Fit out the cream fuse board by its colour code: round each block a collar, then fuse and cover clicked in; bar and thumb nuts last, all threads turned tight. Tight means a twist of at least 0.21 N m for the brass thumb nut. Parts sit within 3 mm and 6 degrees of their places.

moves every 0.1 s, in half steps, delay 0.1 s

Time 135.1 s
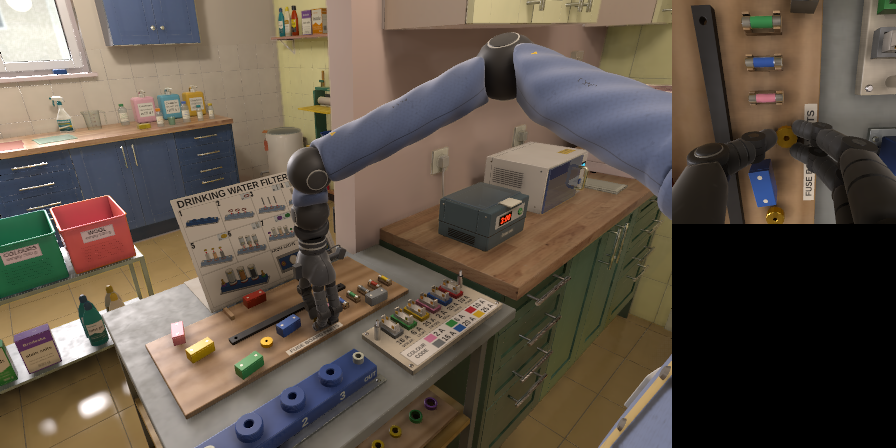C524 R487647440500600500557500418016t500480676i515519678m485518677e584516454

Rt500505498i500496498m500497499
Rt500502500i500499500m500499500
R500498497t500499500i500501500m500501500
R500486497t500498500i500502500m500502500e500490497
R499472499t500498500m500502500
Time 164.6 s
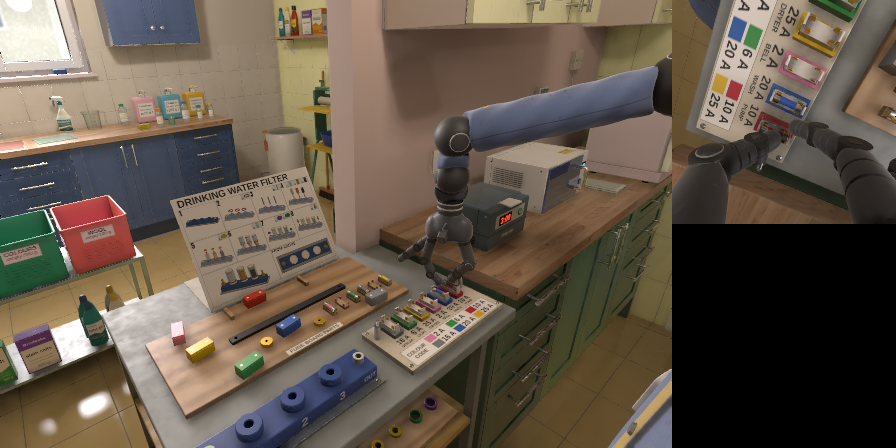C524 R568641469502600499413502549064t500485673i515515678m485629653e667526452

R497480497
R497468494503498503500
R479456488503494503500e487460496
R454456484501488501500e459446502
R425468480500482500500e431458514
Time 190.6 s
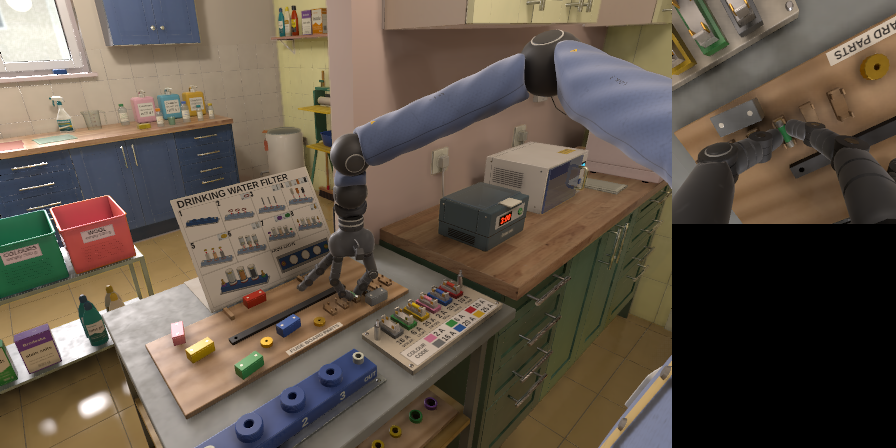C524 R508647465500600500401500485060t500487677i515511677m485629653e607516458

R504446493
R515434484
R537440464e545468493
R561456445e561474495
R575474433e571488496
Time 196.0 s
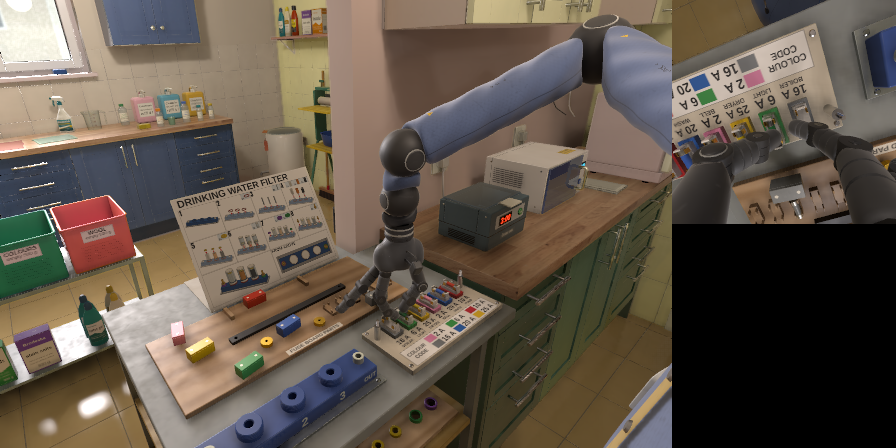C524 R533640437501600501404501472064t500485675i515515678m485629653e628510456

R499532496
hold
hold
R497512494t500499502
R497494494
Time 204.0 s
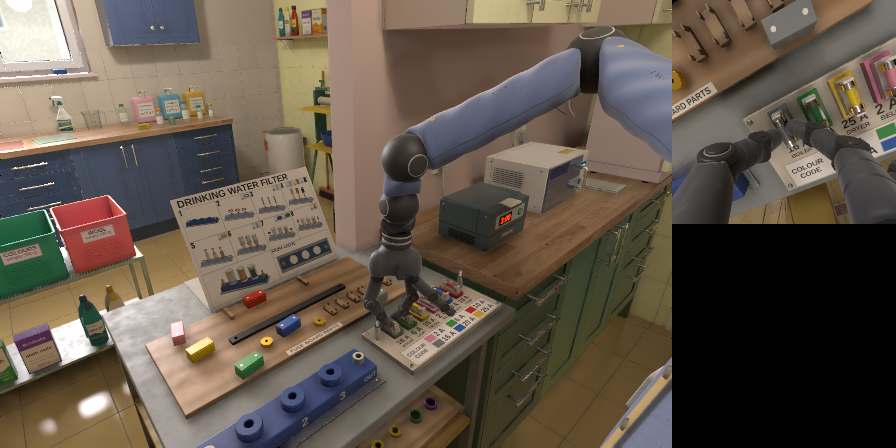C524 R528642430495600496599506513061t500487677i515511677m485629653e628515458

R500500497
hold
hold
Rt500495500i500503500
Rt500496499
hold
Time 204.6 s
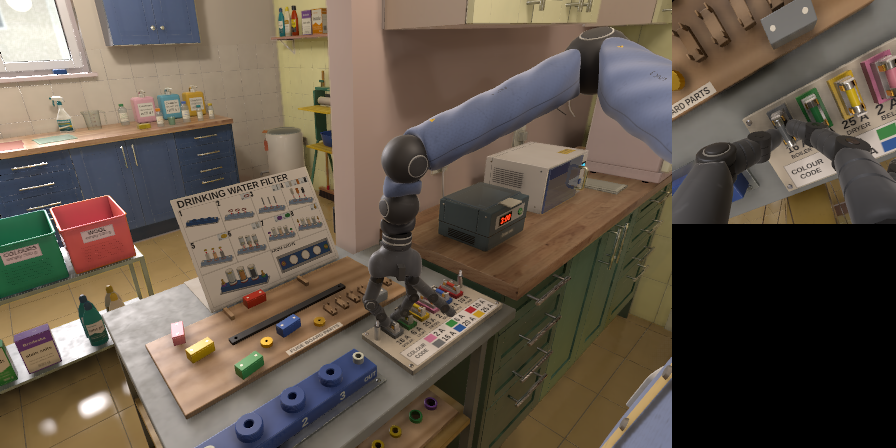C524 R528642429495600496599506513063t500485677i515512677m485629653e628515458

Rt500498500i500504500
Rt500498501i500502500
hold
Rt500498502
Rt500500502
Rt500501501
Rt500502500
Rt500503498
Rt500501498
Rt500498499
R499488496506500494500t500499500i500499501
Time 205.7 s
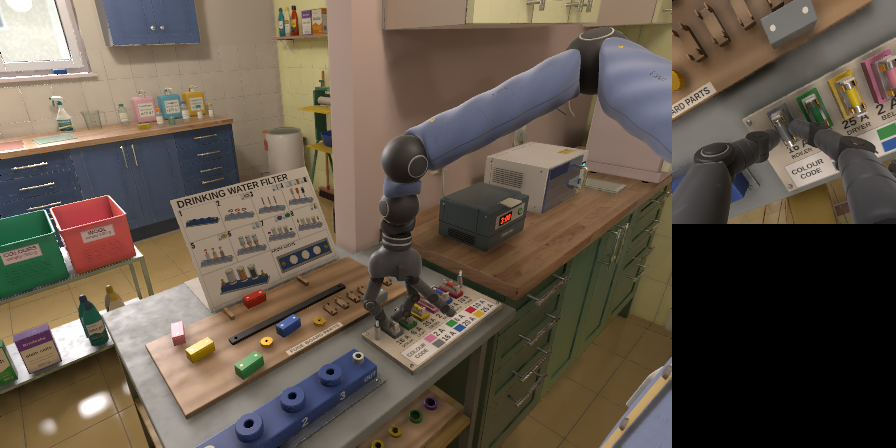C524 R528642429495600496599506513065t500485677i515516677m485629653e628515458

R499476496510500490500
R500474497507506493500
R507478501503518497500e504486496
R516484501501544499500e518496498
R516490498500566500500e517508500
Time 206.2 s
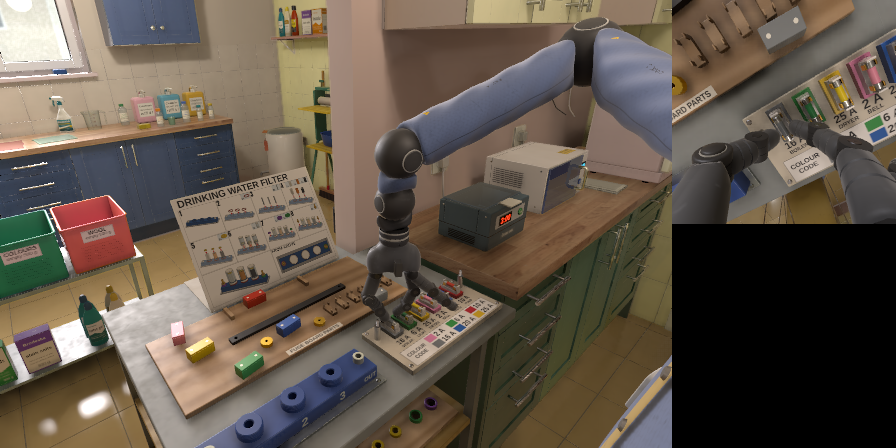C524 R529638430500600500600500507066t500483677i515515678m485629653e625511457

R511498494500572500500e514514503
R504502493500564500500
R501508493500538500500
R499512496
R500514497t500501500
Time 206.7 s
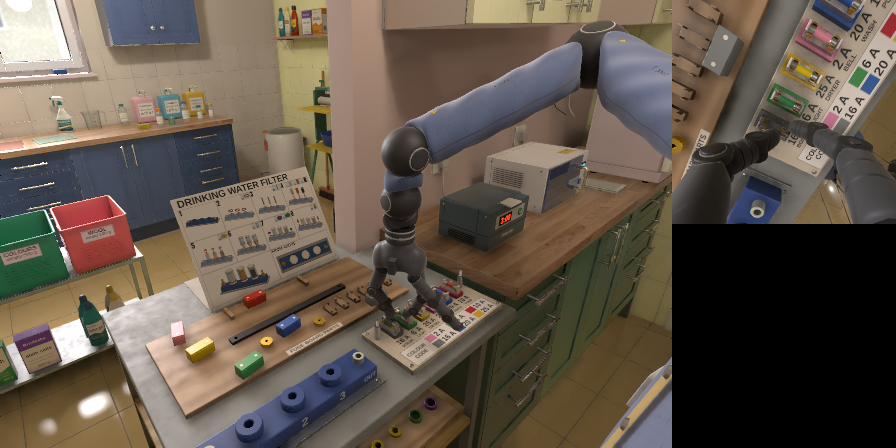C524 R531638429499600500589501455066t500483677i515515678m485629653e627513457

R501516496t500500501
R501520496500500497500t500499502
R501524496t500499502
R504528496
R506532494t500495503
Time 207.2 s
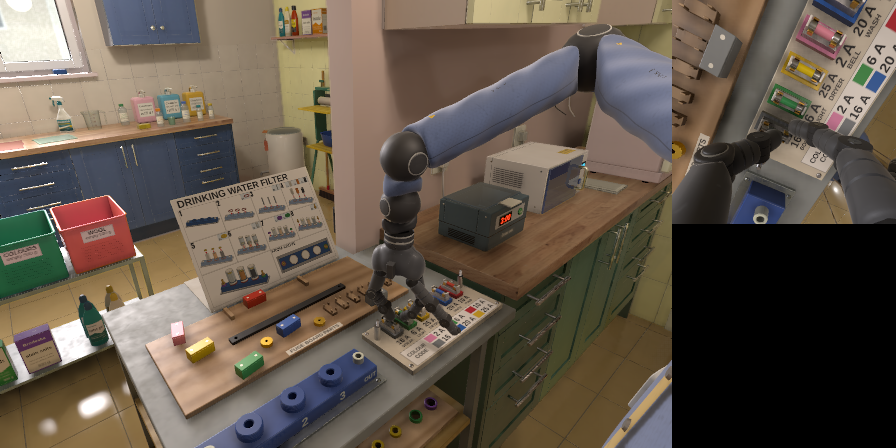C524 R531640430499600501588502453062t500487675i515515678m485629653e626514458

Rt500494503
R508532494t500492503
Rt500491504
Rt500492504
R507526493t500473504i500521501m500470521
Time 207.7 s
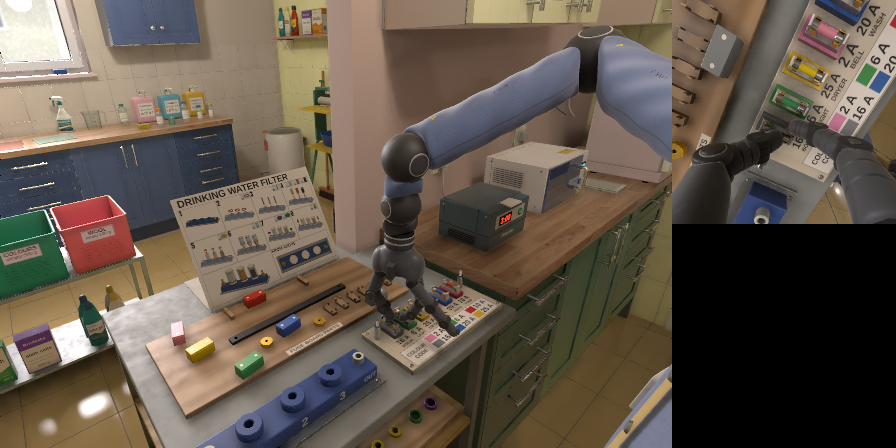C524 R530641430498600502588503454062t500488673i515515678m485629653e627515458

R507512493t500461502i500527500m500420526
R506494494t500456502m500423522e499492499
R500480497t500459502m500446507
R494470503499496499500t500469501m500476498
R492462517499482499500t500495501
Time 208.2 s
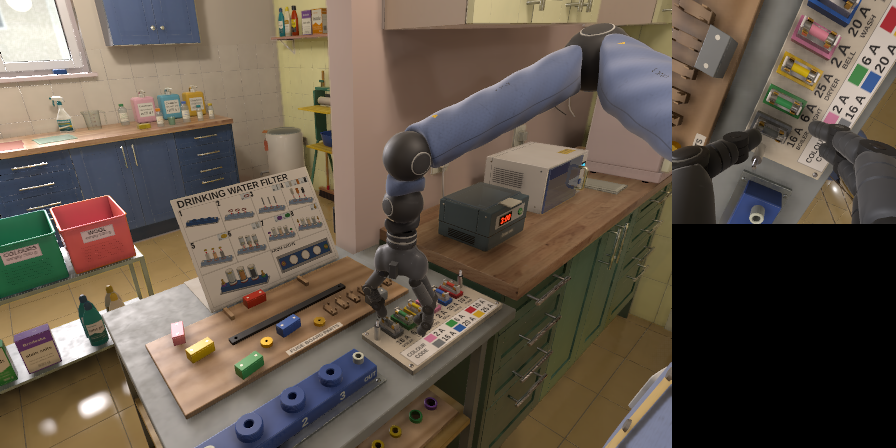C524 R532639429499600501589501453072t500451675i515540678m485552680e627513457

R489456534499464499500t500513501
R485468553500444500500t500518501e504480493
R481484568500430500500e496488496
R479494574500424500500e489492497
R477498573500424500500e487494499
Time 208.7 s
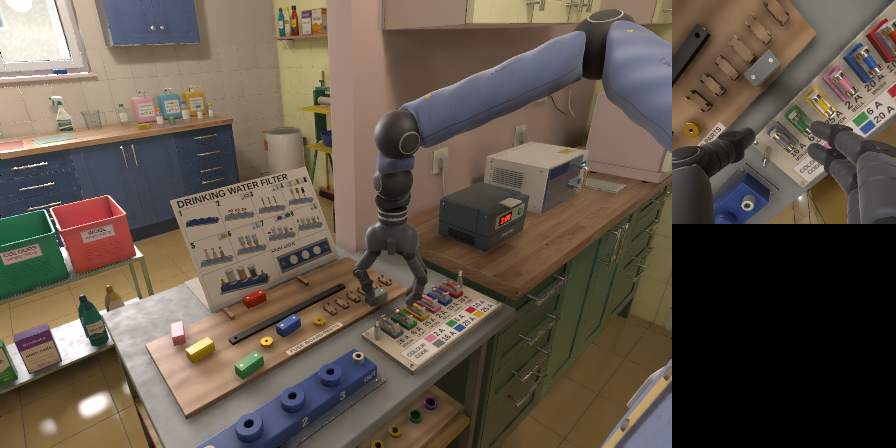C524 R528632441500600500600500491064t500455676i515542678m485541678e628508456

R480502573501424501500e482496499
R482506568501428501500
R485516550503446500500
R491526527503466500500
R496520510501482501500
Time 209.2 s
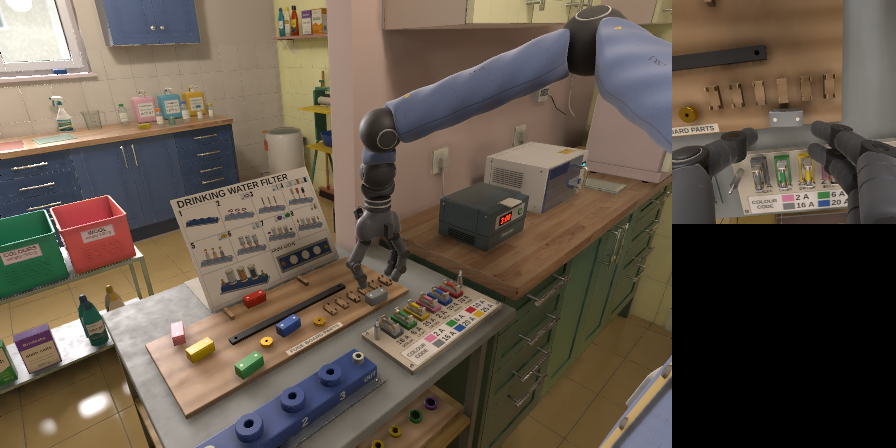C524 R523634460500600499585500553062t500456676i515542678m485541678e623506455

hold
hold
hold
R500512497501504499500
R500526497
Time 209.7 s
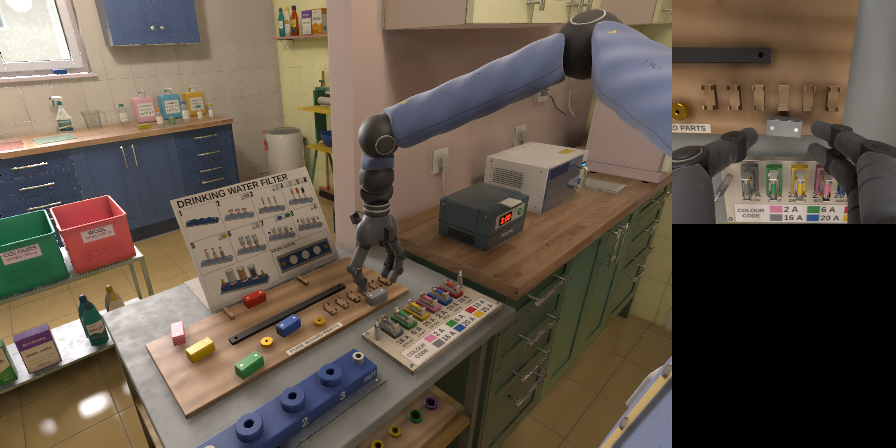C524 R523636461500600500580500560062t500456676i515542678m485541678e622508456

R500532497500502500500
R500528497501502501500
R501522496
R501514496
R500506497
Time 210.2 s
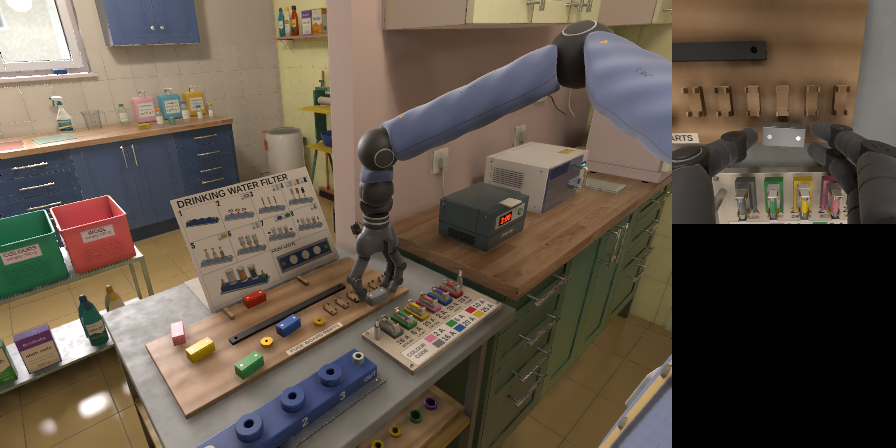C524 R523644461500600500582500558062t500456676i515542678m485541678e621512457

hold
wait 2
Rt500505500i500495500m500495500
hold
Rm500495500
Rt500505500i500495500m500495500
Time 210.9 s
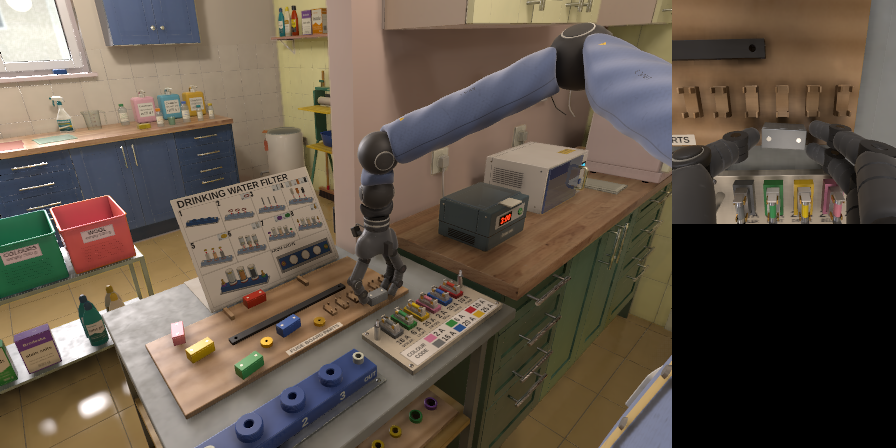C524 R523645461500600500582500558056t500460676i515539678m485538678e621513458

hold
Rt500504499m500496499
Rt500512497i500492498m500490497
Rt500520495i500486497m500484496
R500490497t500521494i500484496m500484496
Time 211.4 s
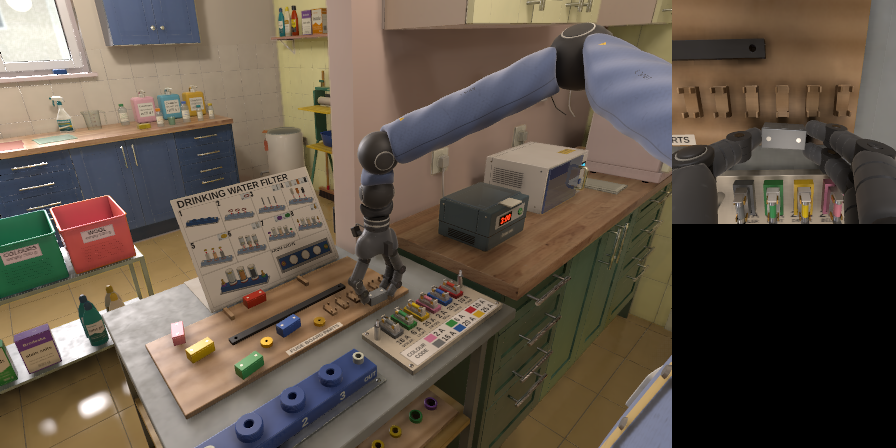C524 R523645461500600500582500558049t500463676i515535678m485535678e621513458

R500478497t500522494i500483496m500482496e503488497
R501462490500506500500t500520494i500484496m500483496e506480494
R501446479500514500500
R505450466500534500500t500518495i500486497m500484496
R506466456500560500500m500485496
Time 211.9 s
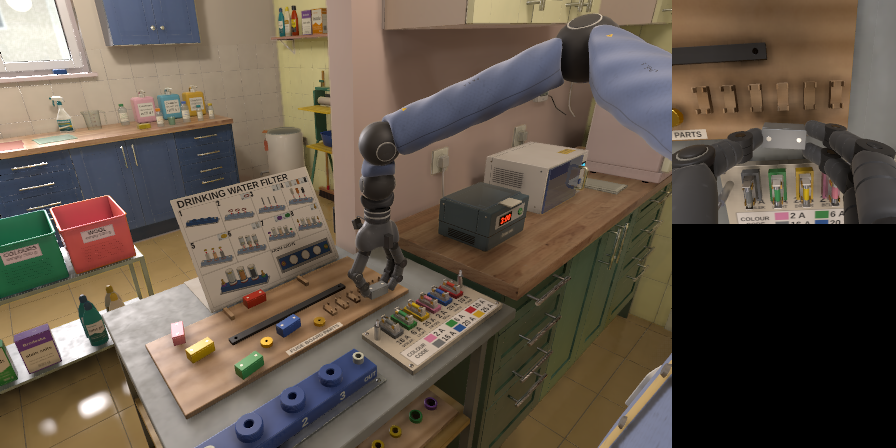C524 R523638459500600500584500554047t500464676i515534678m485534678e622509456

R507482449500578500500t500517496m500485497e510508501
R507492446500582500500e504510501
R506496445499582499500i500487497m500486497e504514504
R507496443499584499500e506518506
R509498445500584500500t500516496m500487497e506518506
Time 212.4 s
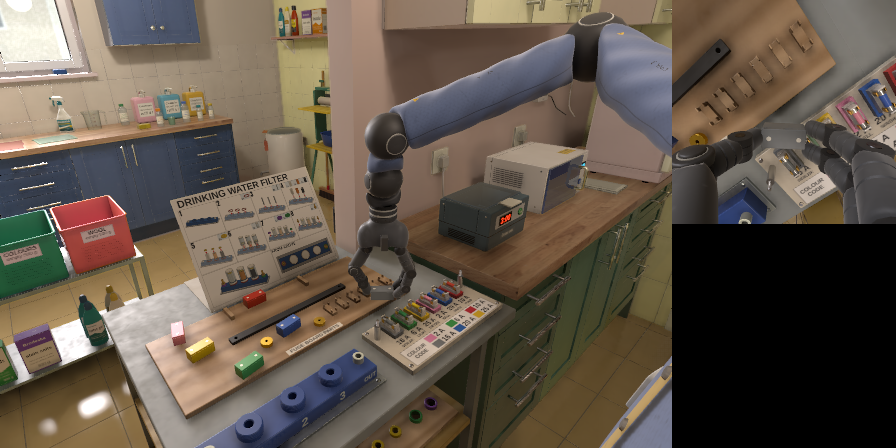C524 R525634447500600500599500489048t500464676i515534678m485534678e625509456

R509500445500584500500i500488498e506518506
R509502447500574500500e499518504
R506506453500556500500e494514503
R504506465499536499500t500515496m500488497
R501502482499516499500i500489497
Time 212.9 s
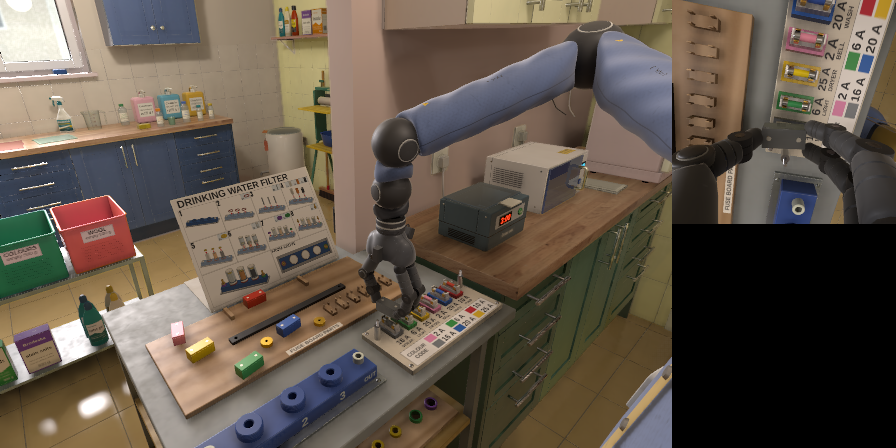C524 R528635433500600501569501428048t500464676i515534678m485534678e625513457

hold
hold
R500508497500502500500
R500518497
R500520497
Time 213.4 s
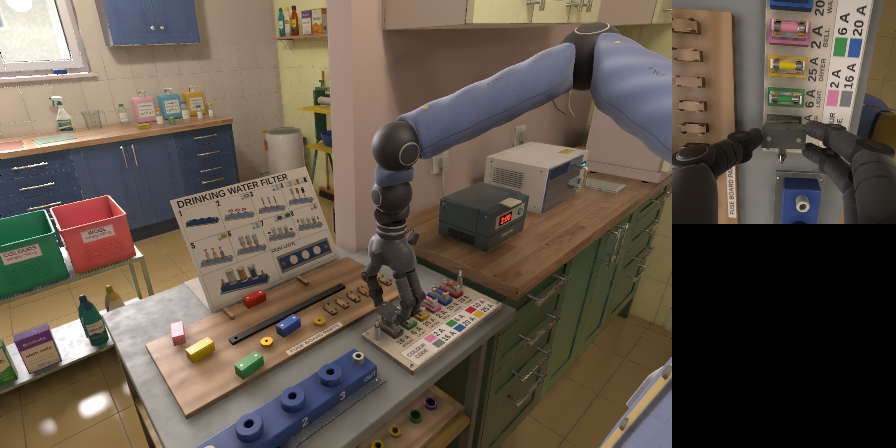C524 R528636431500600500563500422048t500464676i515534678m485534678e624514458

R500518497
R500518497
R500516497
R500508497
R500502497
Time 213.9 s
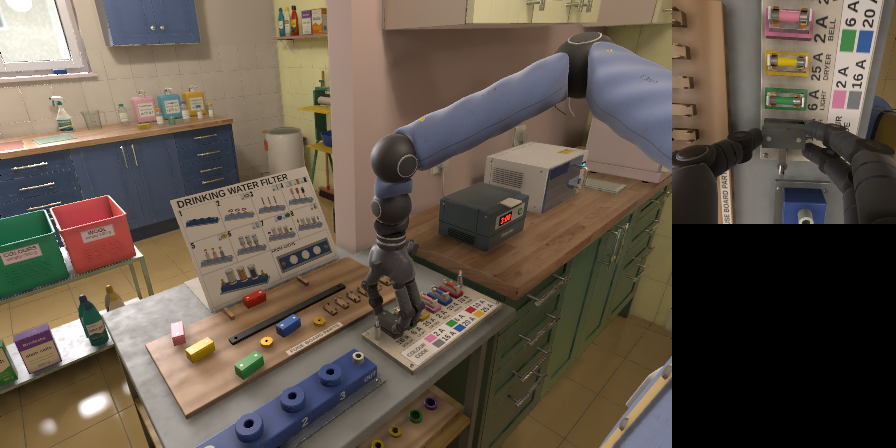C524 R528642431500600500563500422048t500464676i515534678m485534678e623517459

hold
hold
R500502497t500520494i500485496m500484496
R500508497t500532489i500476493m500475493
R500514497t500538484i500470490m500469490
R500520497t500538484
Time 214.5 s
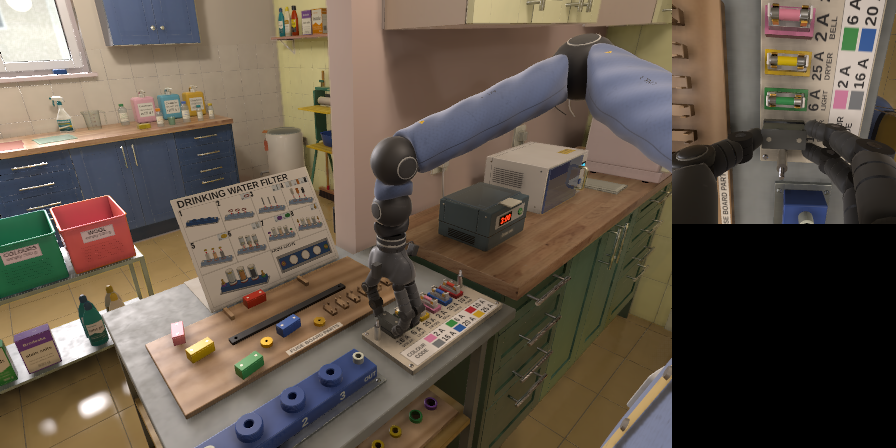C524 R528643431500600500563500422046t500465676i515534677m485533678e623518459

R500524497m500469489
R503526497
R503526497500500500500
hold
hold
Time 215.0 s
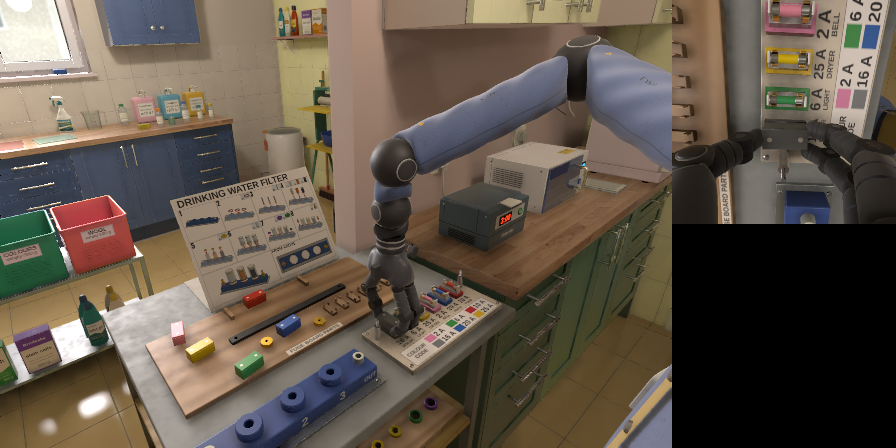C524 R527644431500600501562501422045t500466674i515534677m485532677e623519459

R504516496t500528491i500476494m500477494
R504508496t500510498i500491499m500492499
R504504496t500499500i500501500m500501500e503500500
R504502496t500498500i500502500m500502500
R503500497t500497500i500503500m500503500
R503496497t500497500i500504500m500504500
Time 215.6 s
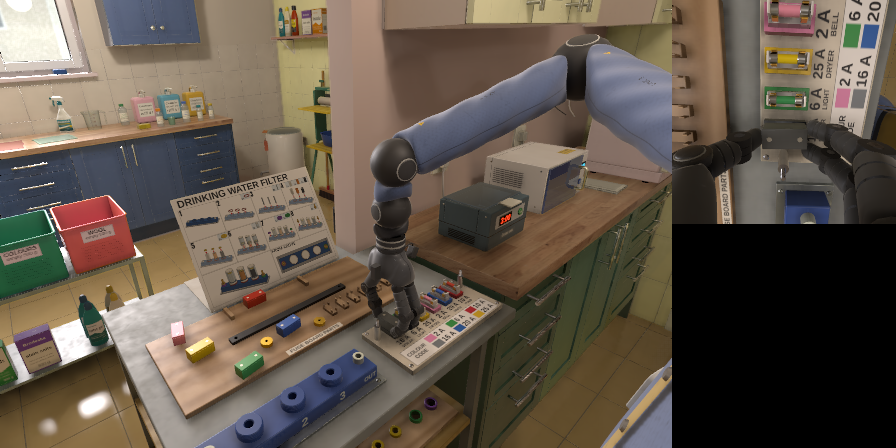C524 R527644431500600500562501422049t500463675i515536678m485534677e623518459

R503482497t500495501i500504500m500507500
R499466496500500500500t500494501
R481450490500508500500t500496501
R463442484500516500500t500499501
R430456474500534500500m500500501e435476493
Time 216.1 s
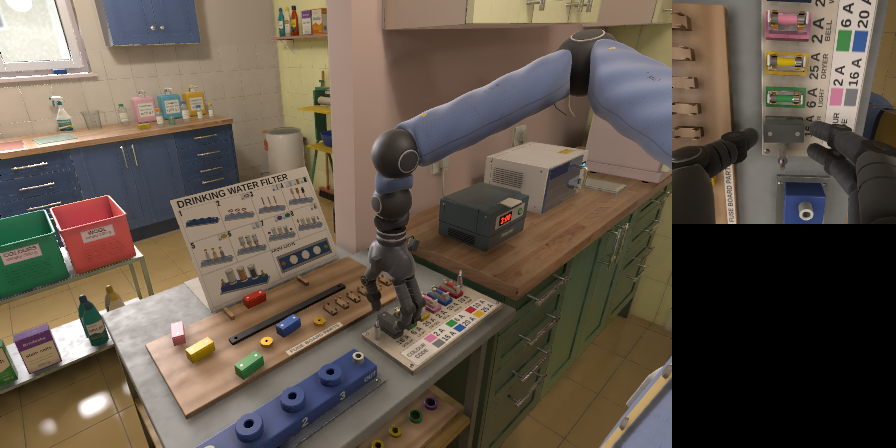C524 R527638431500600500561500420061t500457676i515540678m485541677e623515458

R406478465500552500500e399466486
R393492461501558499500e384466482
R393496461500560500500e389486482
R395498460500560500500e395508485
R396498461501560501500e398520485
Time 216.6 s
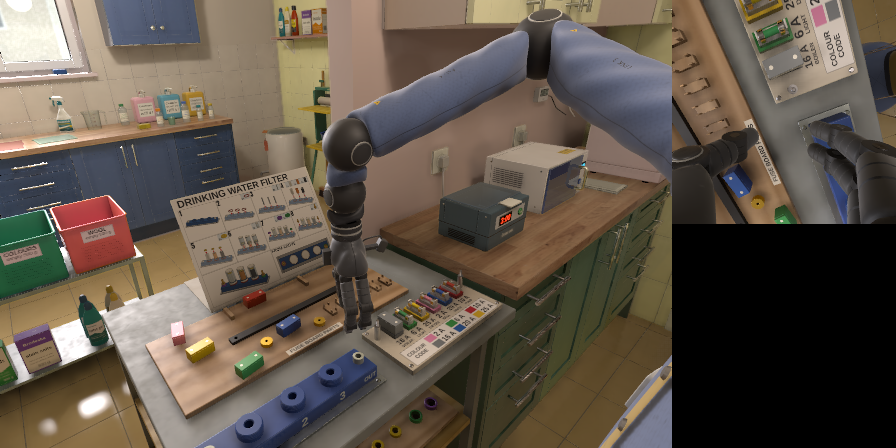C524 R502632422500600500520500402061t500457676i515540678m485541678e597507454

R393498461501560501500e401522482
R392498460500560503500e400516474
R393500458501560501500e399492461
R396498461501560501500e400492457
R399498461501558501500e410514464
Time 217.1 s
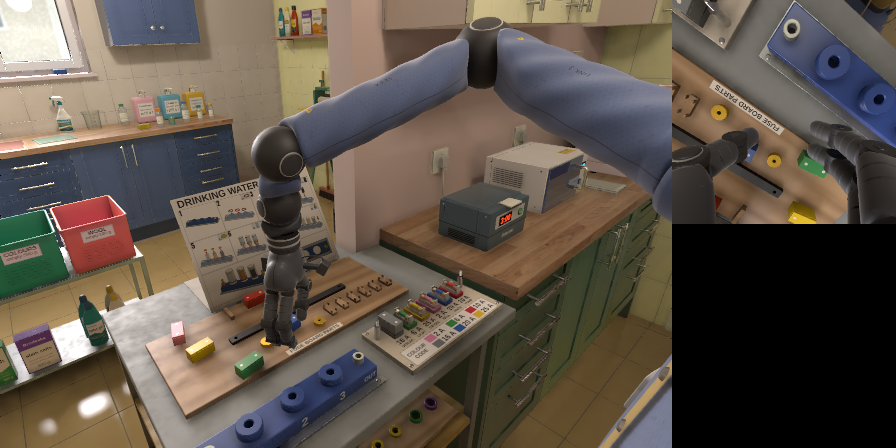C524 R474632412501600500464500407061t500457676i515540678m485541678e568509446

R409506465500552503500e420532470
R434518476500538503500
R462526485501524501500
R484520493501510501500
hold
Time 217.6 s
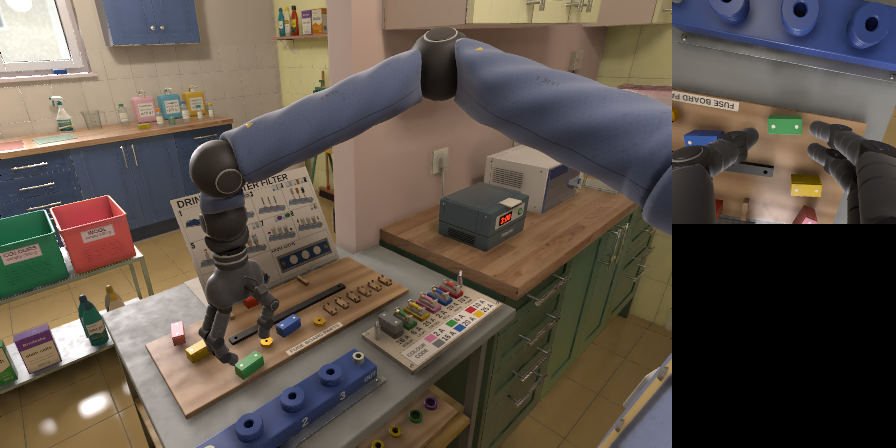C524 R453636405501600500429500429061t500457676i515540678m485541678e549514438

hold
hold
R504512496500494500500
R508528497500488500500
R507532496500490500500
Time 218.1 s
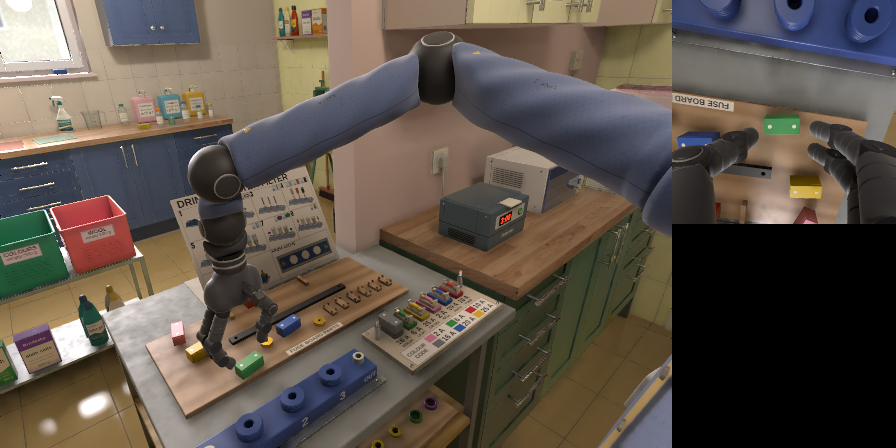C524 R453637405500600500430500429061t500457676i515540678m485541678e548515439

R503528497500494500500
R500522497
R500518497
hold
hold
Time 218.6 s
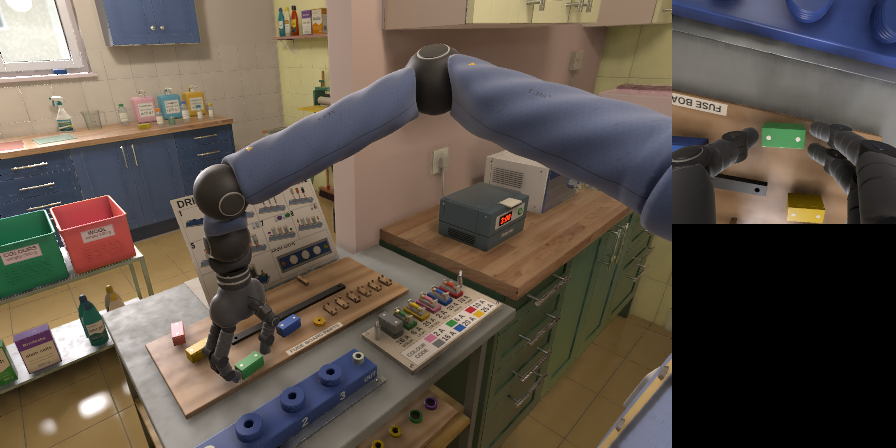C524 R454645405500600500434500425061t500457676i515540678m485541678e548520439

hold
Rt500505500i500496500m500495499
hold
Rt500505500i500496501m500495500
Rt500505500i500496500m500496500
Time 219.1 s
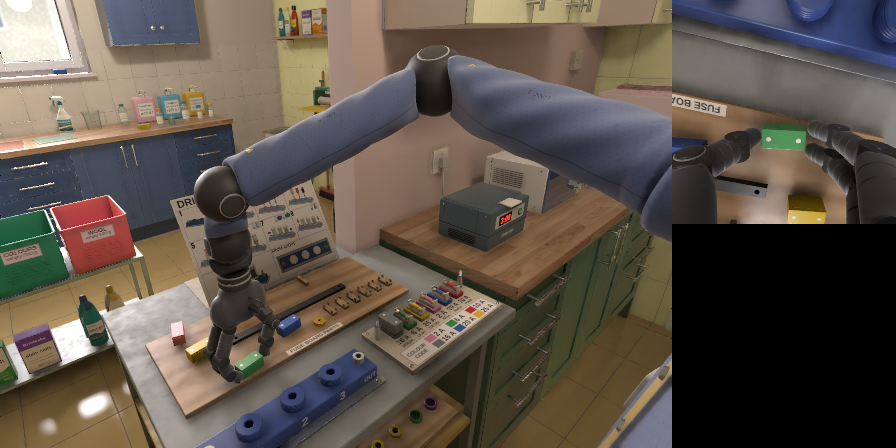C524 R454645405500600500434500425054t500461676i515538678m485537678e548520440

Rt500501500i500500501m500500501
Rt500508498i500494499m500494499
Rt500516495i500488497m500488497
Rt500521494i500483496m500483496
R500492497m500484496
R500480497t500521494i500483496m500483496
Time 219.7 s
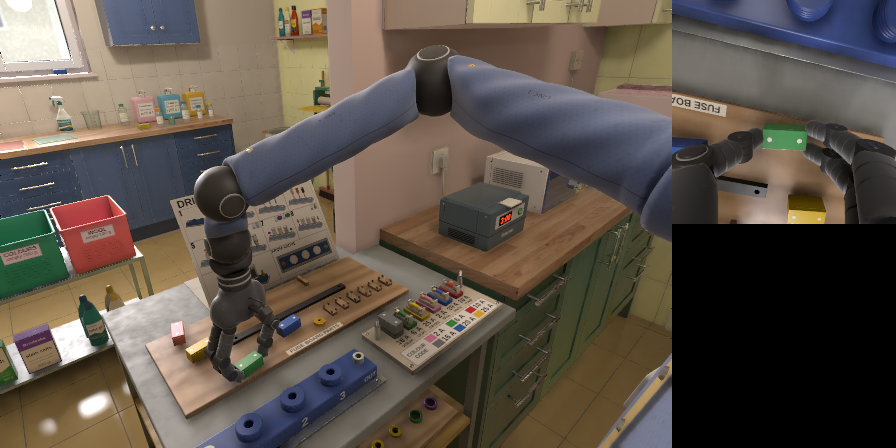C524 R454645405500600500434500425048t500465676i515535678m485535678e548520440

R501460499e508474497
R506440500t500520494i500484496e514462497
R523432505500492500500t500519495m500484496e531458505
R550438517500478500500e556456517
R576456528500466500500e575462525
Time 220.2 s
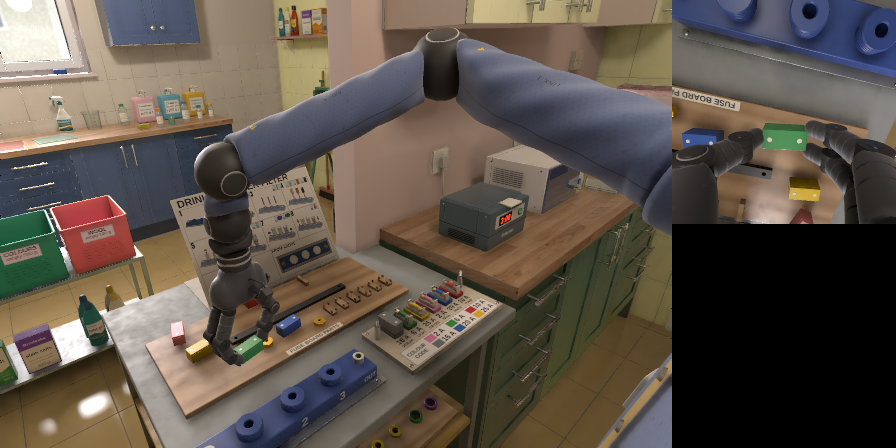C524 R456634406500600500436500424047t500465676i515535678m485535678e552512440

R591478535500456500500e584474531
R595494536499452499500i500485496e587482531
R595498536499452499500t500518495m500485496
R595498536500452497500
R597498538500452497500
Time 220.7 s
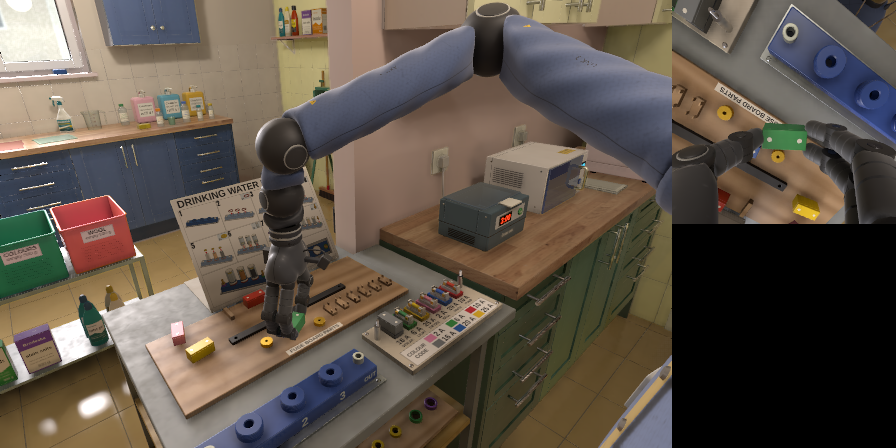C524 R479629415499600500470500405047t500465676i515535678m485535678e576504447

R595496536500452500500e594486518
R597496535500452500500
R597496535501450499500
R595498536500450497500e596496509
R595498536500452497500e599496507
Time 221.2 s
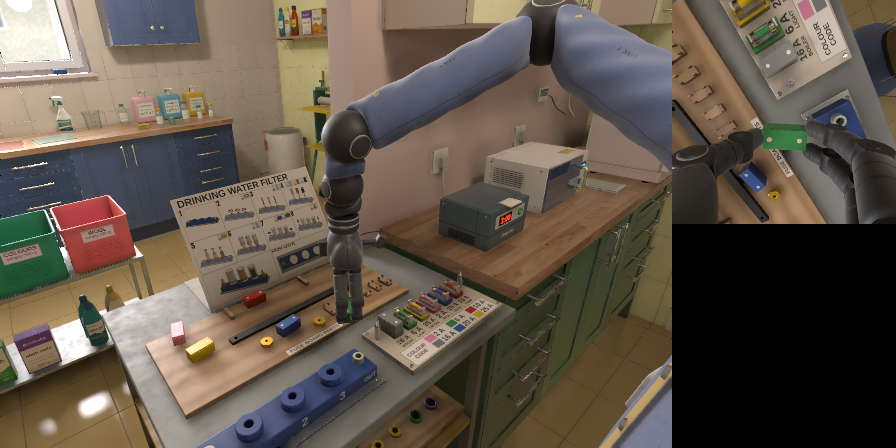C524 R506629426499600500516500401047t500465676i515535678m485535678e602500452

R595498536500452497500e599498504
R594502535501454499500e596502501
R587508534500458500500e592510500
R566520524499466499500
R536532512500480497500
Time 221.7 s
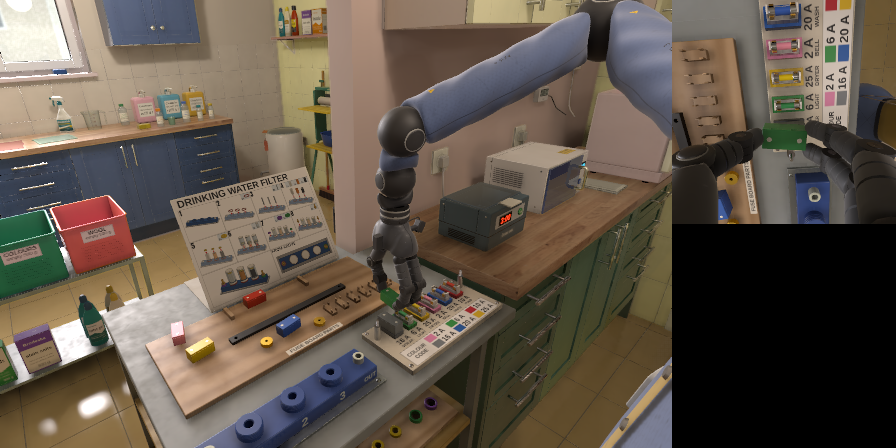C524 R531630436499600500556501417047t500465676i515535678m485535678e629500453

R511530503
R501514499
hold
hold
hold
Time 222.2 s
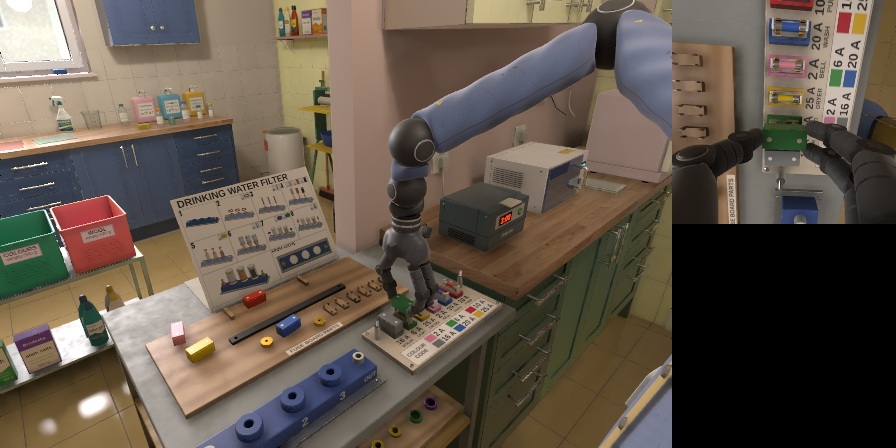C524 R536636438500600500563500423047t500465676i515535678m485535678e632504454

hold
R499508499
R499518499
R501522499
R500518497
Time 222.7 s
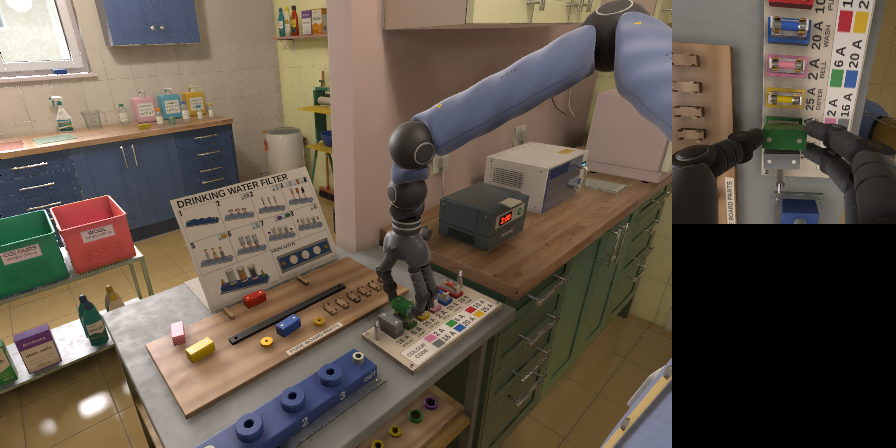C524 R536638438500600500563500423047t500465676i515535678m485535678e632505454

R500516497501500501500
R499516496e506528508
hold
R500502497
hold
